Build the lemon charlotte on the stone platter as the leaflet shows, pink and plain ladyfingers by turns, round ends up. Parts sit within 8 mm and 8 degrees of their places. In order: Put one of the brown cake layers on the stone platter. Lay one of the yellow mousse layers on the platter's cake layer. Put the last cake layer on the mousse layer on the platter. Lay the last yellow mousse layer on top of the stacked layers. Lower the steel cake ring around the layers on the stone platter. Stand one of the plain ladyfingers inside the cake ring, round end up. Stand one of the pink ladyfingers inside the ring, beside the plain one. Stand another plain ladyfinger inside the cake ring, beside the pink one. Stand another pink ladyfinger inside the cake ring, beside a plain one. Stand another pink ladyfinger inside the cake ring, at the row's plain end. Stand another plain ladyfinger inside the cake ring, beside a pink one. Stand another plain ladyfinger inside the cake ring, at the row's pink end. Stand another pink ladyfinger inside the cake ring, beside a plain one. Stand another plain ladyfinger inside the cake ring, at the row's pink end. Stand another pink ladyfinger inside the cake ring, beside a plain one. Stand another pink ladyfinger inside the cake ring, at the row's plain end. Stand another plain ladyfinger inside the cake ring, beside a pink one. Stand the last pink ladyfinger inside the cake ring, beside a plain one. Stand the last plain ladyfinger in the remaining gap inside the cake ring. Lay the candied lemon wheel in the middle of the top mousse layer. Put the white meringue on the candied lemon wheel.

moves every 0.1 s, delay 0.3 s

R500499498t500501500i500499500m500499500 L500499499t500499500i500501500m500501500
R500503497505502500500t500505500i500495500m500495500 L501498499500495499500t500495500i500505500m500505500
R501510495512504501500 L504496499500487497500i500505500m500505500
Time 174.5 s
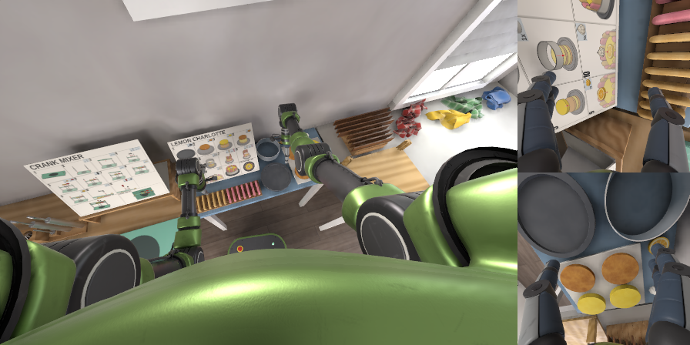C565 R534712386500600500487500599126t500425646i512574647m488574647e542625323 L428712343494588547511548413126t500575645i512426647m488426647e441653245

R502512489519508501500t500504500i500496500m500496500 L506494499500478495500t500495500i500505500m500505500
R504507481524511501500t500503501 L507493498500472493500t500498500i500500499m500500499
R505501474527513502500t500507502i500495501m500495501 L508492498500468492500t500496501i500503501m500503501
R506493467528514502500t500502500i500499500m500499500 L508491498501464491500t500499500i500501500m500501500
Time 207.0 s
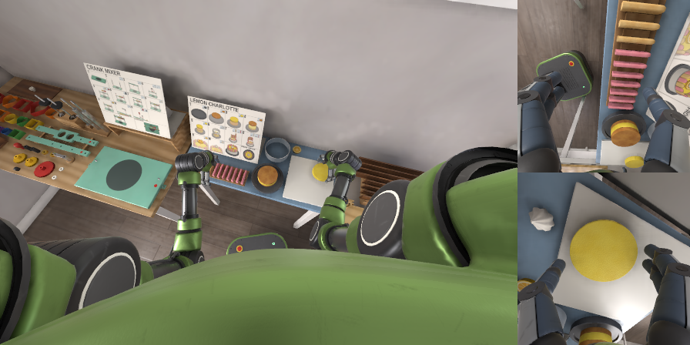C565 R589719358500600500527500404113t500434646i512564647m488565647e554652265 L442696345500600500531500595116t500567645i512434646m488434646e441653243

Rt500504500i500496500m500496500
Rt500504500i500496500m500496500
R500501499t500501500i500499500m500499500
Rt500504501i500497501m500497501
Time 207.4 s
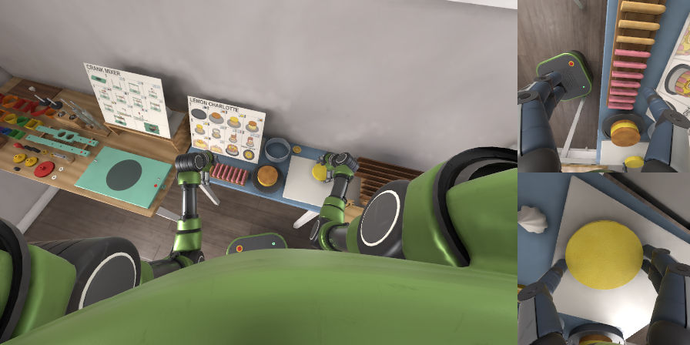C565 R588724359500600500527500404104t500439646i512560647m488560647e555652266 L442696345500600500531500595116t500567645i512434646m488434646e441653243

hold
Rt500505501i500496501m500495501
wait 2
R500496499
R499490499
R493480498500498500500
R485471498500495500500
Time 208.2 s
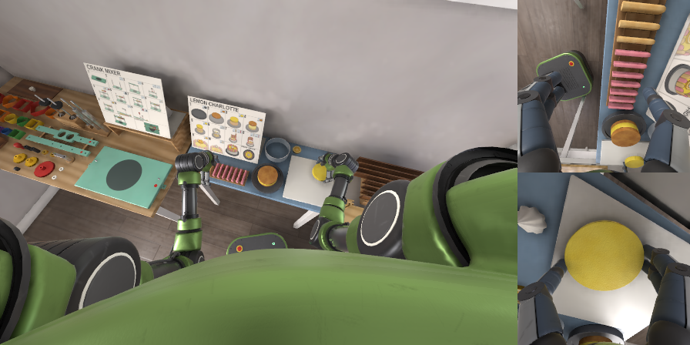C565 R589725359500600500527500404102t500440646i512559647m488559647e555652266 L442696346500600500531500595116t500567645i512434646m488434646e441653243

R468469496500490500500
R451472494500485500500
R437477492500481500500
R428482491500478500500
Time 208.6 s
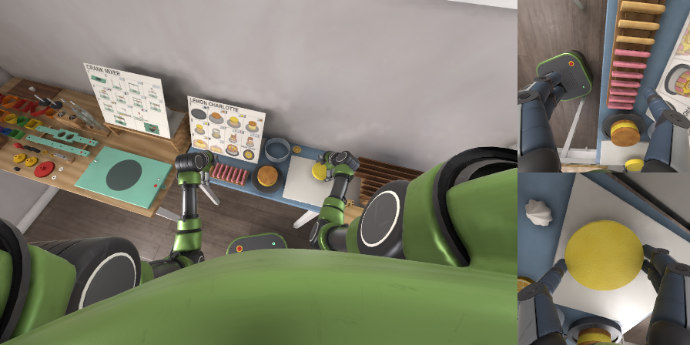C565 R586719358500600500529500404102t500440646i512559647m488559647e554652264 L442696345500600500531500595116t500567645i512434646m488434646e441653243

R425485491500477500500
R423488491500476500500
R422489490500476501500
R422491490500476501500
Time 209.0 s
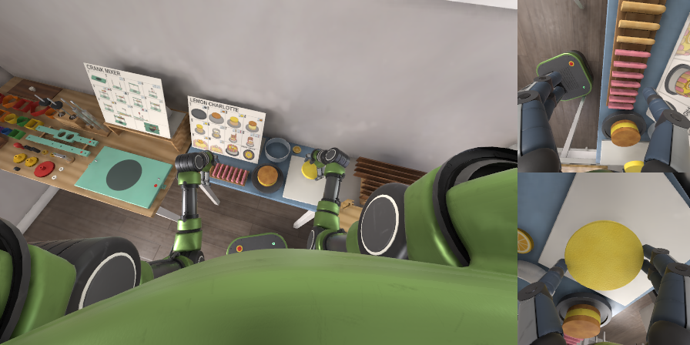C565 R568712357501600500547500412102t500440646i512559647m488559647e551653259 L442696345500600500531500595116t500567645i512434646m488434646e441653243

R421493490500476501500
R421494490500475501500
R422496491500476501500
R425498491500477501500
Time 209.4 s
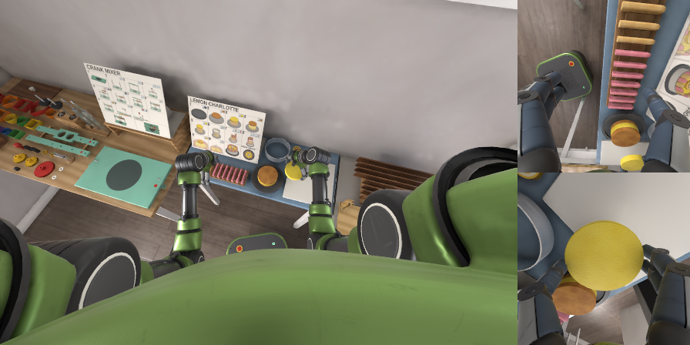C565 R547710355501600500565499424102t500440646i512559647m488559647e550653255 L442696345500600500531500595116t500567645i512434646m488434646e441653243

R437499492500480501500
R451500494500485501500
R470500496500490501500
hold
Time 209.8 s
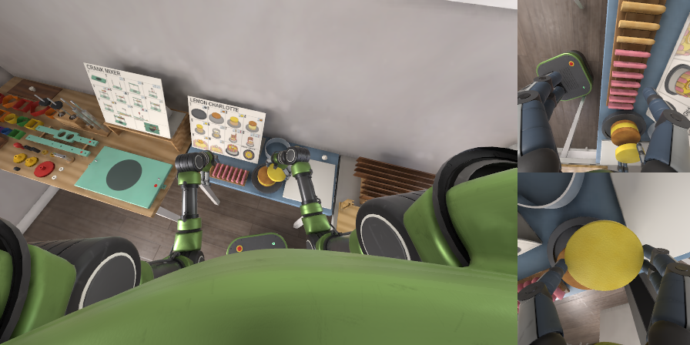C565 R521708352501600500584499445102t500440646i512559647m488559647e551653257 L442696345500600500531500595116t500567645i512434646m488434646e441653243

R494499499500498501500
hold
hold
hold
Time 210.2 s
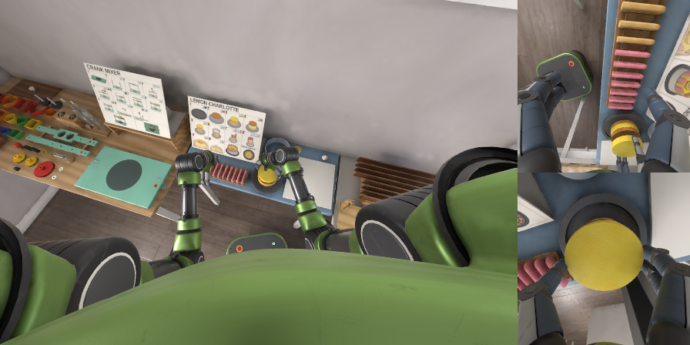C565 R511709351501600500589499455102t500440646i512559647m488559647e550653260 L442696345500600500531500595116t500567645i512434646m488434646e441653243

hold
R500502499
R500504499
R500508499
R500510499
R500510499
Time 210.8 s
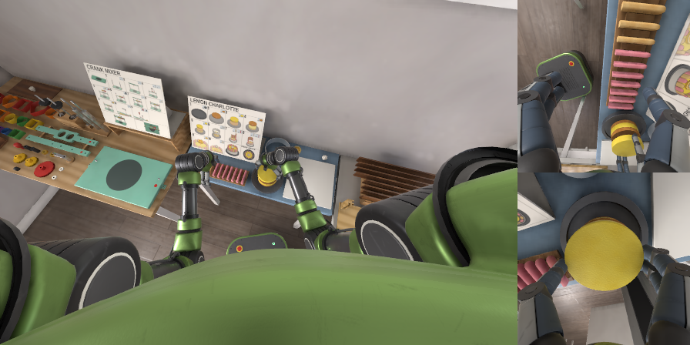C565 R511709351500600500589500455102t500440646i512559647m488559647e550653260 L442696345500600500531500595116t500567645i512434646m488434646e441653243

R500507499
hold
hold
R501500499
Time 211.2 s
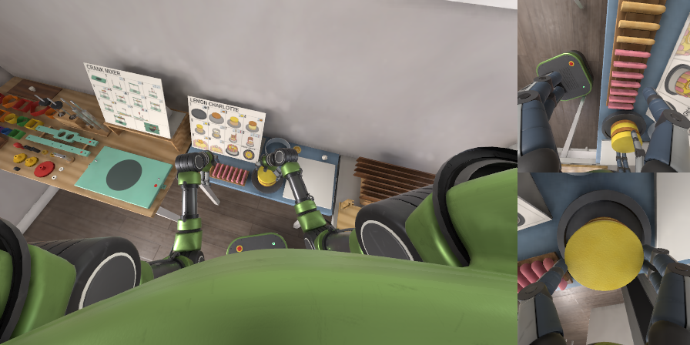C565 R511712351500600500589500455102t500440646i512559647m488559647e550653260 L442696345500600500531500595116t500567645i512434646m488434646e441653243

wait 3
Rt500502500i500498500m500498500
R500499499t500499500i500499500m500499500
Rt500499500i500502500m500502500
R500498499t500497500i500503500m500503500
R500493499t500496500i500505500m500505500
R500488499t500494500i500506500m500507500
R500484499t500495500i500505500
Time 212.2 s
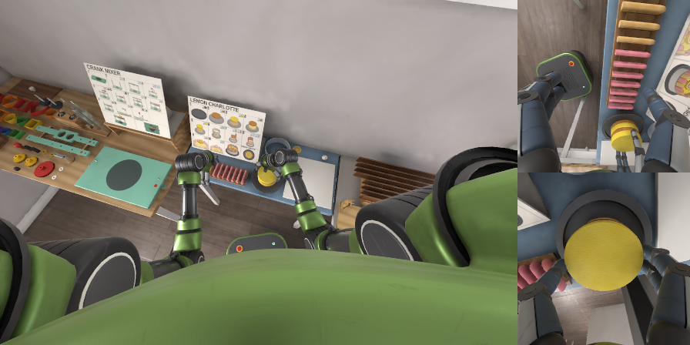C565 R511713351500600500589500455104t500439646i512559647m488559647e550653260 L442696345500600500531500595116t500567645i512434646m488434646e441653243

R500483499i500504500
R500486499
hold
hold
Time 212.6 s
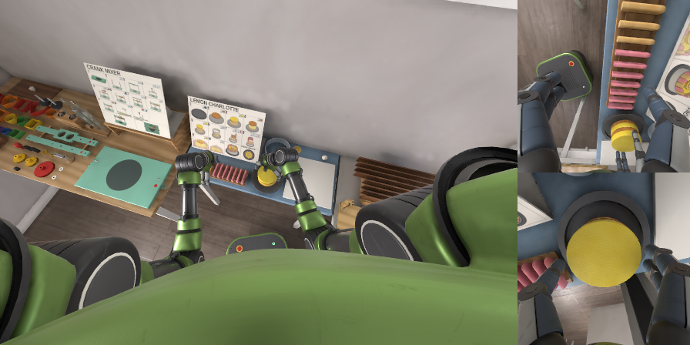C565 R511710351500600500589500455116t500433646i512566647m488566647e550653260 L442696345500600500531500595116t500567645i512434646m488434646e441653243

hold
hold
R506496505502505503500t500504500i500497500m500496500
R512493513505511508500t500512500i500489500m500488500
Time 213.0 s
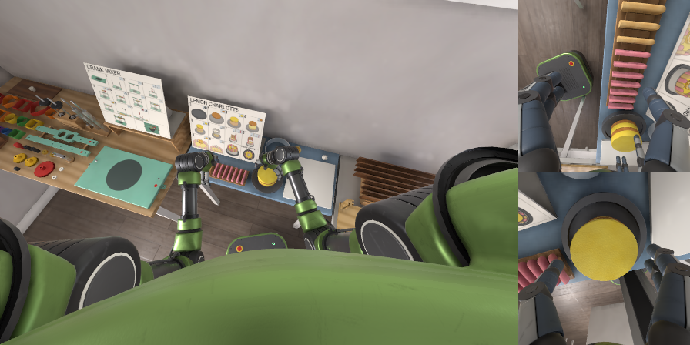C565 R511707351500600500589500455119t500432645i512568647m488567647e550653260 L442696345500600500531500595116t500567645i512434646m488434646e441653243

R523492525510521514500t500512500i500489500
R532493535515530520500t500511500i500489500m500489500
R539500543520537523500t500511500i500489500m500489500
R542508546524541523500t500512500i500489500m500488500
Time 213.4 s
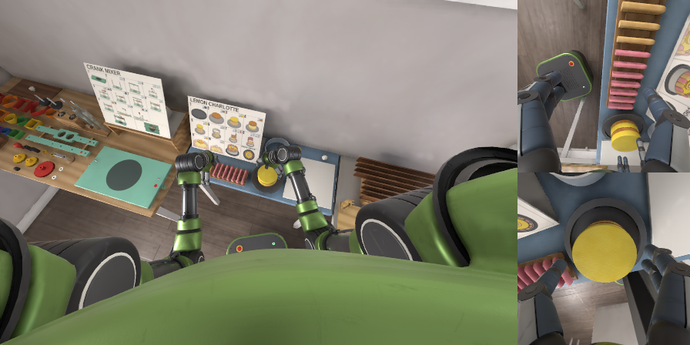C565 R512706353496600503586505450105t500439646i512561647m488560647e550653259 L442696345500600500531500595116t500567645i512434646m488434646e441653243

R542518545525540520500t500511500i500489500m500488500
R538525540525537516500t500511500i500489500m500488500
R531525530520529511500t500512500i500489500m500488500
R523522519514521506500t500512500i500489500m500488500
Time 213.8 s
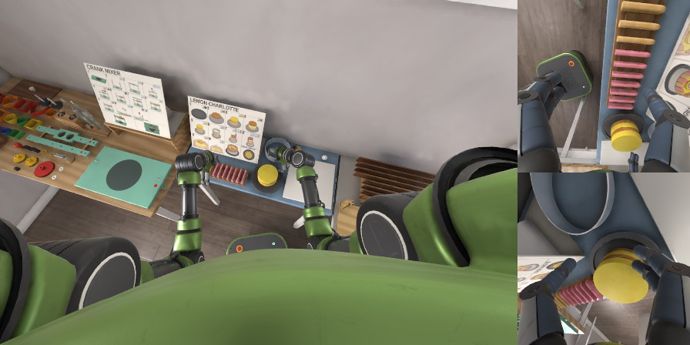C565 R522706367479594527559535427078t500453646i512548647m488547647e551653254 L442696345500600500531500595116t500567645i512434646m488434646e441653243

R515515509507513503500t500512500i500488500m500488500
Rt500512500i500488500m500488500
Rt500512500i500487500m500488500
Rt500506500i500489500m500494500
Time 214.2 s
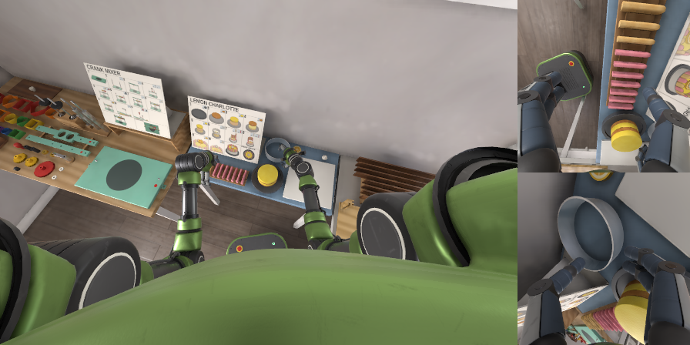C565 R532712377479583552530556423051t500466646i512536647m488533647e551653251 L442696346500600500531500595116t500567645i512434646m488434646e441653243

Rt500505500i500494500m500494500
Rt500503499i500498499m500498499
Rt500507498i500497498m500495498
Rt500501500i500498500m500499500
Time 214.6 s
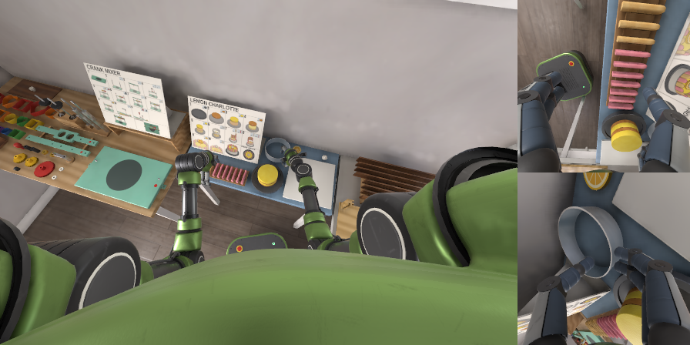C565 R533714378481582554527557422027t500478646i512522647m488522647e551653251 L442696346500600500531500595116t500567645i512434646m488434646e441653243

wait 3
Rt500499500
hold
R500504499
R501510499
R501518499
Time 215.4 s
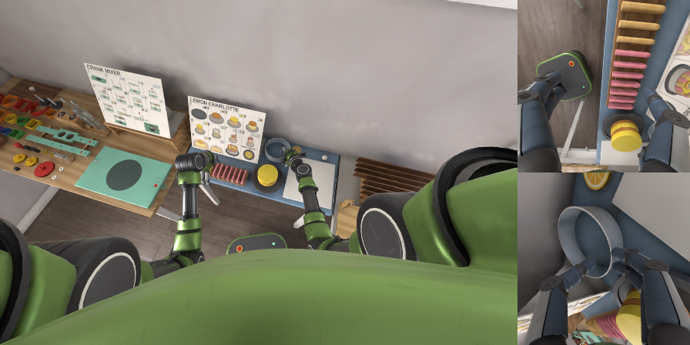C565 R533714378481582554527557422022t500480646i512519647m488519647e551653251 L442696346500600500531500595116t500567645i512434646m488434646e441653243

R501522498
R501520498
R501515499
hold
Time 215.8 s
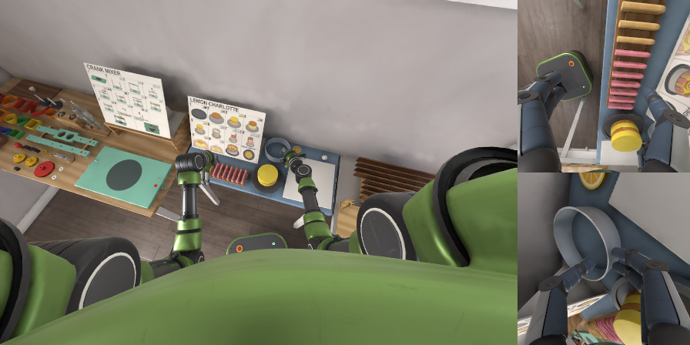C565 R533716378481582554527557422022t500480646i512519647m488519647e551653252 L442696346500600500531500595116t500567645i512434646m488434646e441653243

hold
R500501499
hold
hold
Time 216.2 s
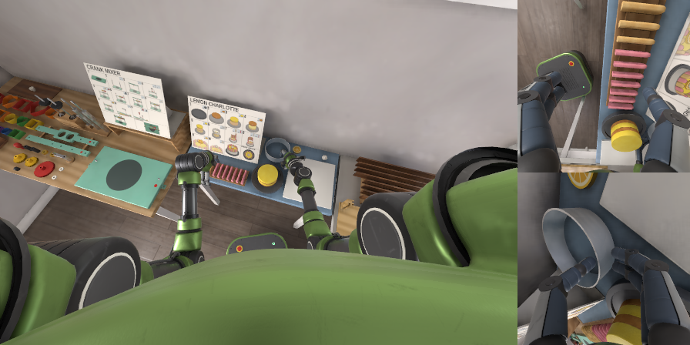C565 R533722378481582554527557422022t500480646i512519647m488519647e551653254 L442696345500600500531500595116t500567645i512434646m488434646e441653243

hold
Rt500504500i500495500m500496500
Rt500505500i500494500m500495500
Rt500505500i500494500m500495500
Rt500505500i500494500m500495500
Rt500505500i500494500m500495500
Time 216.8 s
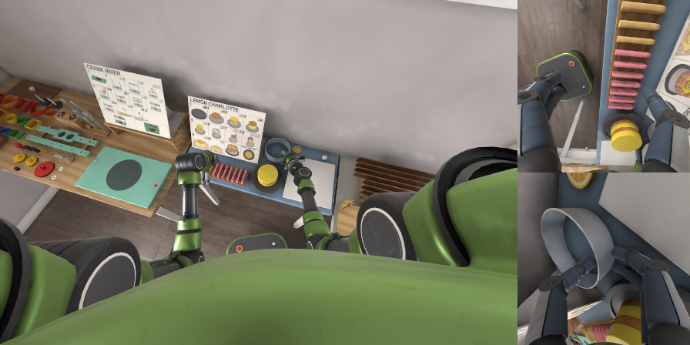C565 R533722378481582554527557422021t500480646i512518647m488519647e551653254 L442696345500600500531500595116t500567645i512434646m488434646e441653243

Rt500505500i500494500m500495500
Rt500505500i500494500m500495500
Rt500501500i500499499m500494500
Rm500494500
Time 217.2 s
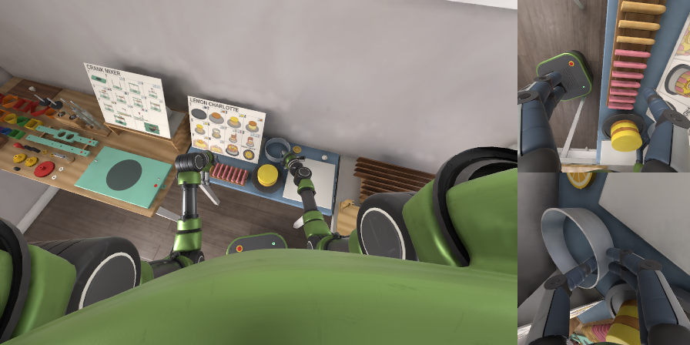C565 R533722378481582554527557422008t500487646i512511647m488513647e551653254 L442696345500600500531500595116t500567645i512434646m488434646e441653243

Rt500504498i500495498m500498499
Rt500509496i500492497m500496497
Rt500513495i500490497m500493496
Rt500513494i500490496
hold
R500499499501500500500t500512495
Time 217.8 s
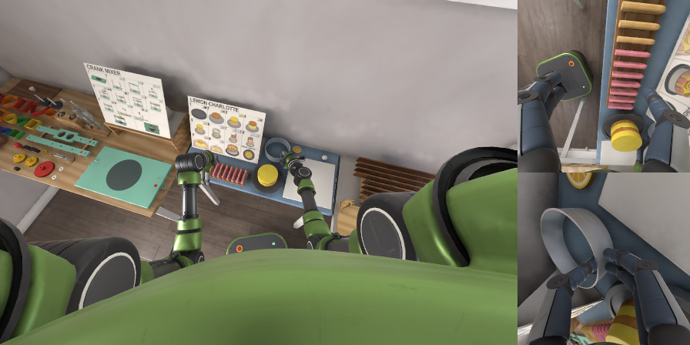C565 R533722377481582554527557422002t500489646i512508647m488508647e551653254 L442696346500600500531500595116t500567645i512434646m488434646e441653243

Rt500511495
hold
hold
hold
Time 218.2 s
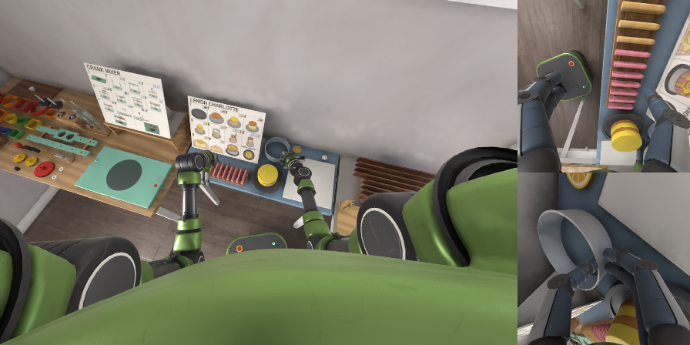C565 R533722378481582554527557422001t500490645i512508647m488508646e551653254 L442696346500600500531500595116t500567645i512434646m488434646e441653244

R500494499 L497506505
R500486499 L493514512
R501470499501500500500 L487528525500499500500
R503453497502500499500 L482540536
R506438493504499497500 L478548544
